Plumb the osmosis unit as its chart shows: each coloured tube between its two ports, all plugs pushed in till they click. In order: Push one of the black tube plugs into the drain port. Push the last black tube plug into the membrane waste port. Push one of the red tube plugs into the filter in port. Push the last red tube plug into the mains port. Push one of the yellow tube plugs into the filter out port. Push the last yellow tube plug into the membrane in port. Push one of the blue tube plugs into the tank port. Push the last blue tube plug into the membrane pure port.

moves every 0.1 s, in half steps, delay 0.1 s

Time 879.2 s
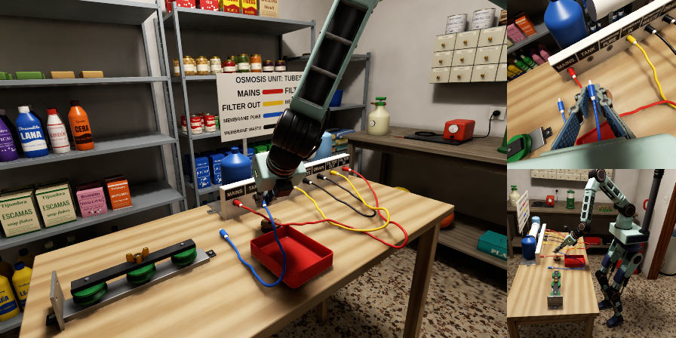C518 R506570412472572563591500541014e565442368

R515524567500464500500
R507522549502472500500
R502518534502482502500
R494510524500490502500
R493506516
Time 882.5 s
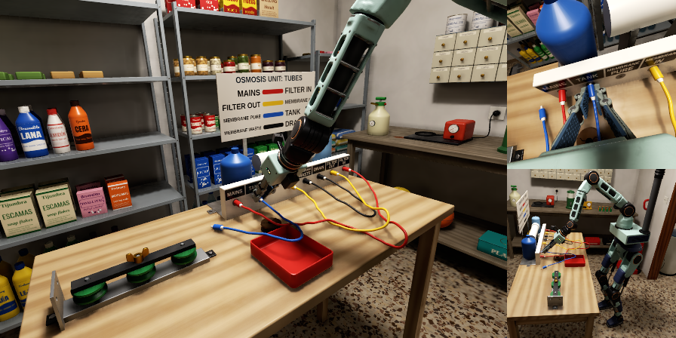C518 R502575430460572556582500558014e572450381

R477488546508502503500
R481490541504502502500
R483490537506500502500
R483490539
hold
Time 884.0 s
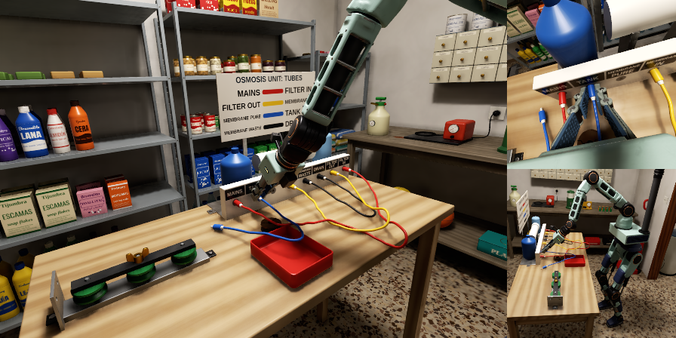C518 R501574430461573557582500557025e572448379

R500492496
R503480490
R501468480500498500500
R487456463502492502500
R466454447504486502500
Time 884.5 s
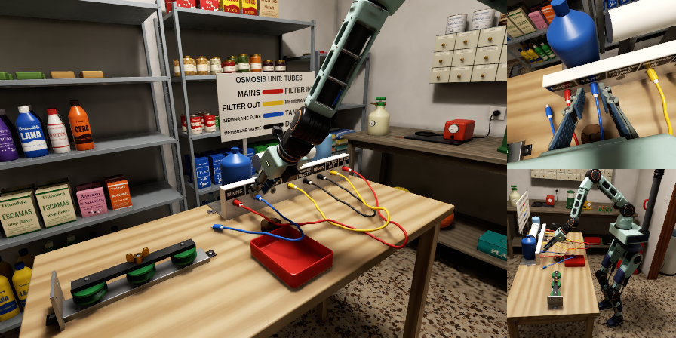C518 R500566424458572556580500561032e574443375

R442472440504482502500
R428502441504478504505e470514492
R424528446506478504500e463536509
R429542451506478504500e464552522
R443552460504480506500e470560528
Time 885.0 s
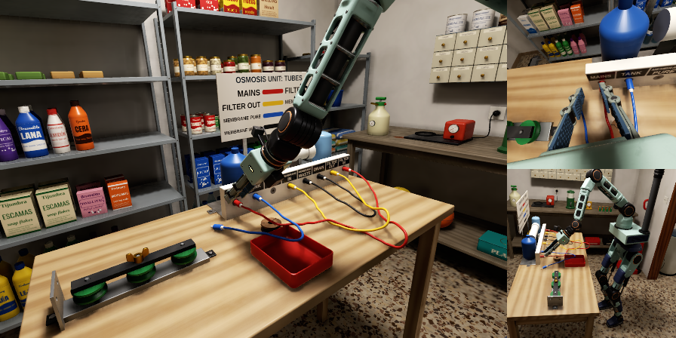C518 R482569410447568550568499574037e566447374

R458554469502482506500
R473546480502486504500
R487534491
R496524496500498502500
R500516498
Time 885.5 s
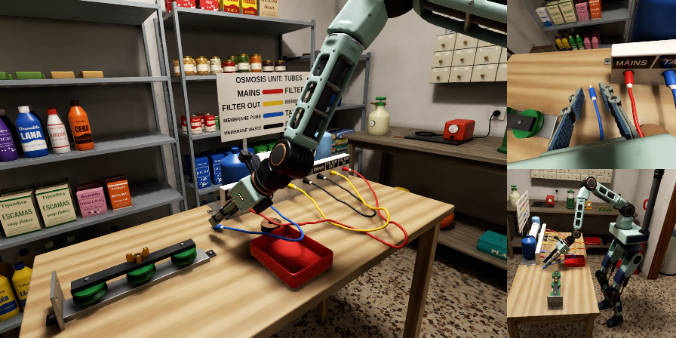C518 R476581405440566545560500580037e562459380

hold
R500502500
hold
hold
R500504502496496496493
R500508504495494492500
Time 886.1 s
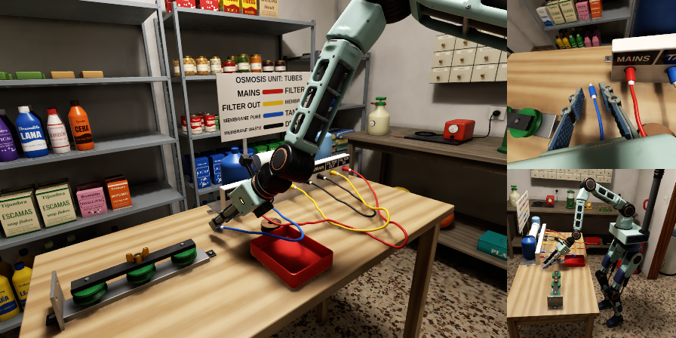C518 R476582405440568543559500581035e562460380

R500508504495494492500
R498506500494494494500
R498502500496496494500
R500502502496496494500
R498506500496496496500
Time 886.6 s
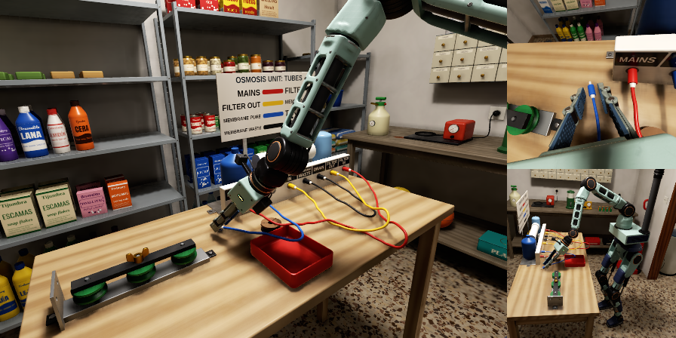C518 R475583406443573538555500584030e562458379

R500508502496496496500
R498510502
R496512502500500500493
R498512502
R498506500500500500470
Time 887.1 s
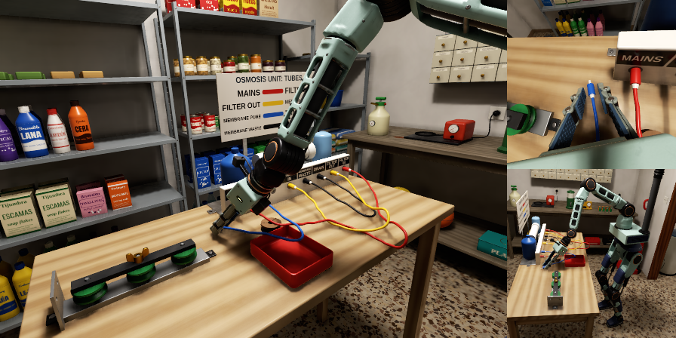C518 R475585406443574536554500584023e561460379

R500504500
hold
hold
R504480498
R508454501
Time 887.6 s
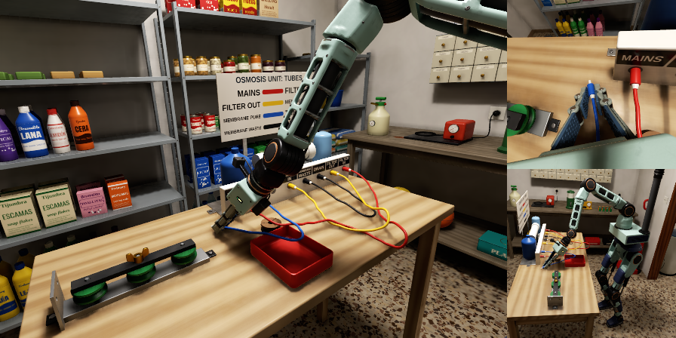C518 R475583406443574536554500584014e562459379

R523430512
R541422521502502500500
R560430526502508504500
R574442531504514506500e560448496
R584460536506516506500
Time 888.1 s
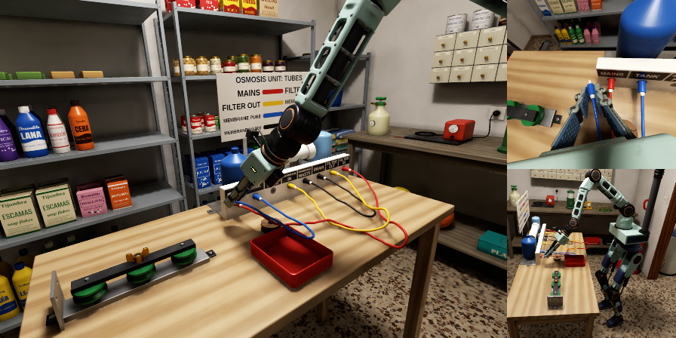C518 R488566412444572541558500581014e575443376

R588474536506516506500
R592488539506516506500
R593498543508518507500
R585516542507520509500
R579532542507522509500
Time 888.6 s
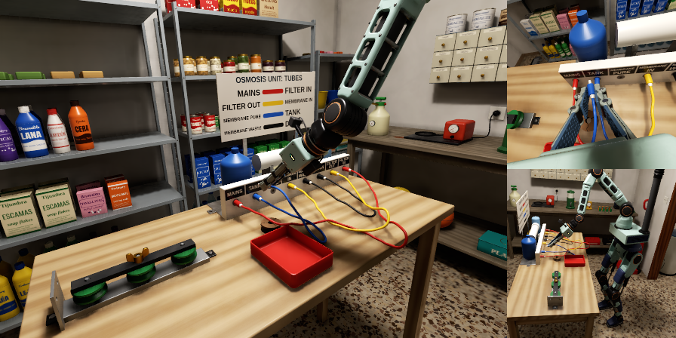C518 R513564422447565554571500570014e590440382

R563546543510522507500
R539552537510522507500e483560541
R516546529508518505500
R503532520504510502500
R495518516502504500500
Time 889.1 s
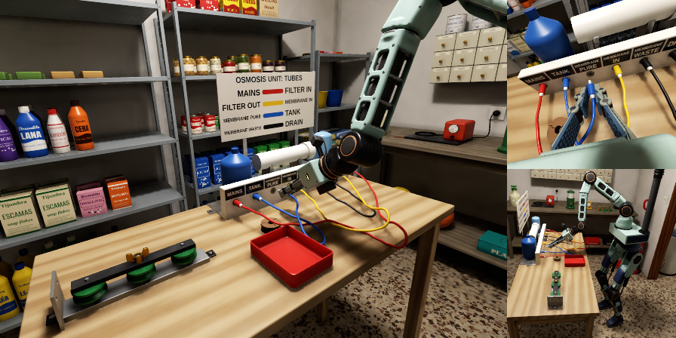C518 R522575431453559566582500558014e589454392

R493508514
R493504510
R496502506
hold
hold
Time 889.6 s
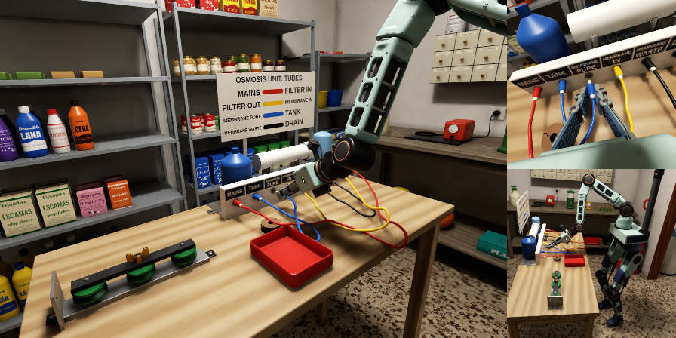C518 R521577434454558567582499557014e588456393

R500498500
hold
R500500502
R493502510
R489502515
R487502517
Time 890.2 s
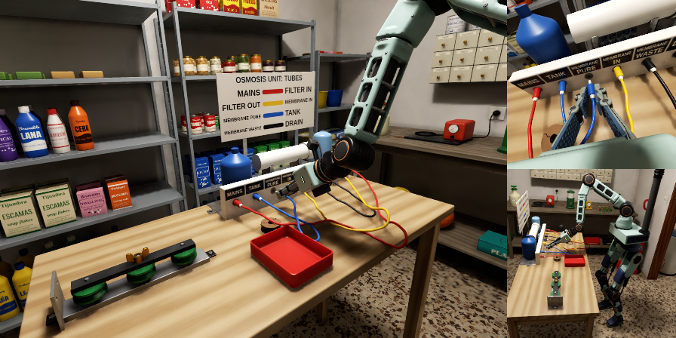C518 R520577435454558567582499557014e588456393

R489500515
R491500513
R491500511
R493500510502500502500
hold
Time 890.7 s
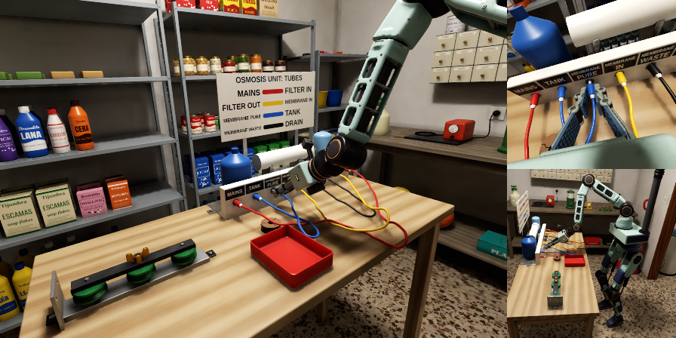C518 R518577438454559566582500557014e587457393

hold
hold
R489498515
R484498523504500502500
R482496529506500502500
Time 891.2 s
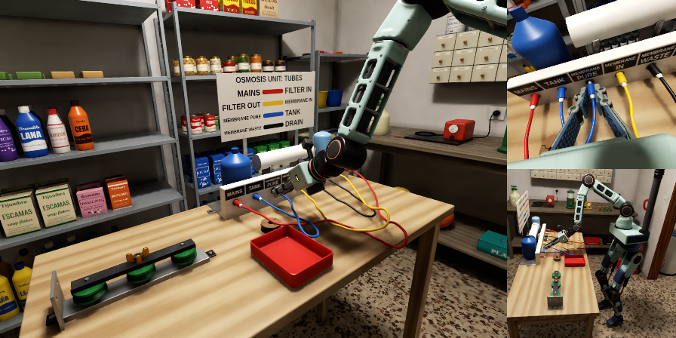C518 R517577439454558567582500557014e587457394

R478494533506500504500
R475494538508500505500
R477492536
R477492536508500505500
hold
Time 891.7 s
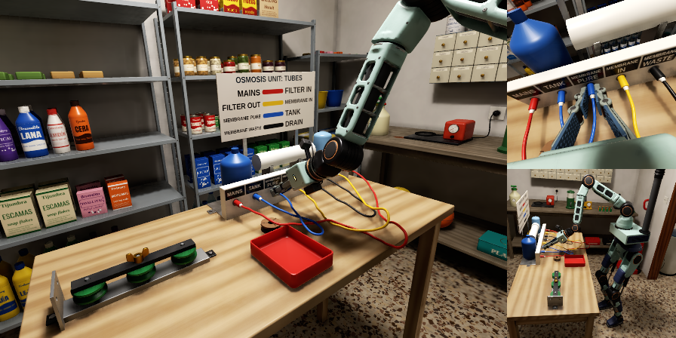C518 R516577440453557567582500557014e587458394

hold
R486496521502500502500
R495498508498500498500
R500500500
R502500496
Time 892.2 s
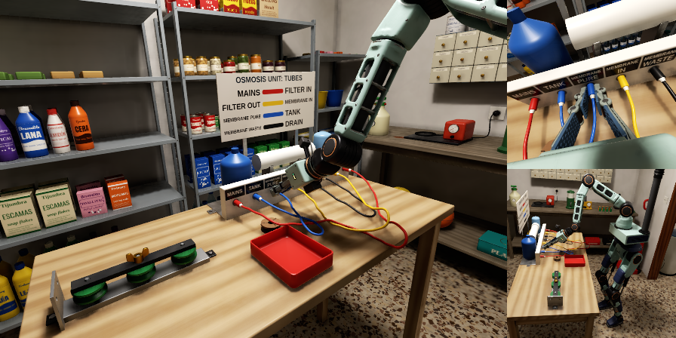C518 R516577440454559567582500557014e587457393

hold
hold
R502498496500500500517
hold
R504496494
R504492494
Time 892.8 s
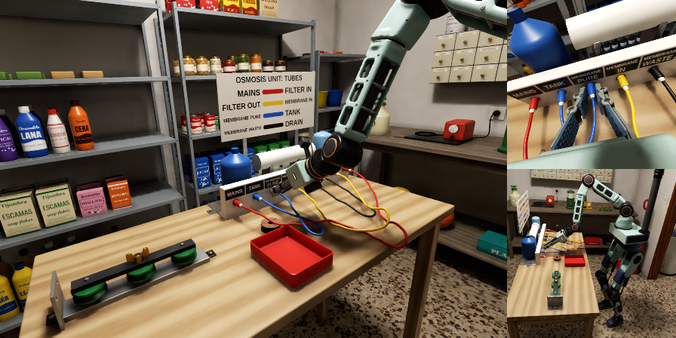C518 R517576439454559567582500557030e587457393

R509480489
R514464479500500500522
R520442467e517438463
R527424460500500500540e522420447
R529420460500500500532e526418440
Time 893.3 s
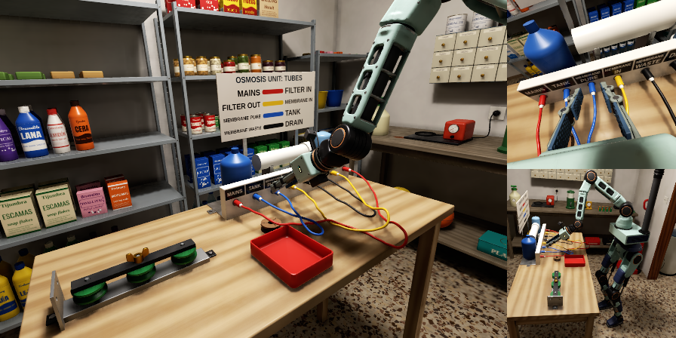C518 R521564432454559567582500557062e591444385

R527426464500500500520
R518446473
R511462483
R507476490
R504486494
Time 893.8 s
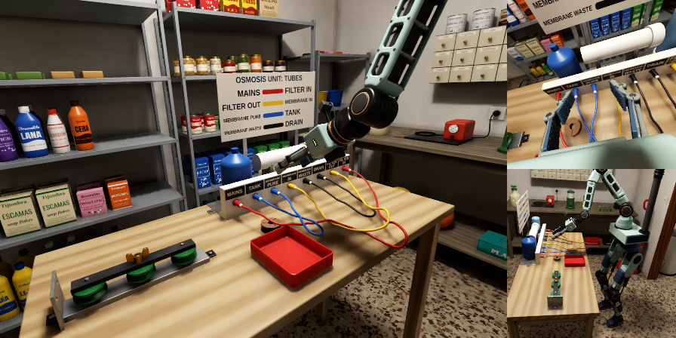C518 R526550426454559567582500557082e596430373

R502492496
hold
hold
hold
hold
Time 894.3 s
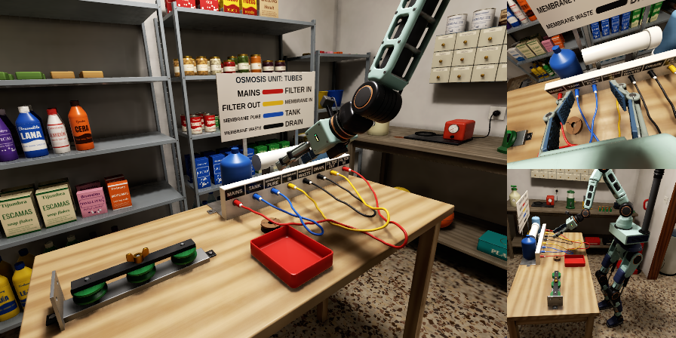C518 R527549425454559567582500557082e597429372

hold
hold
hold
hold
hold
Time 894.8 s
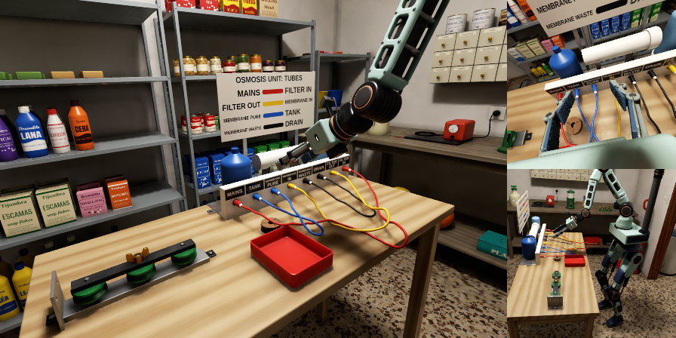C518 R527549425454559567582500557082e597429372

done
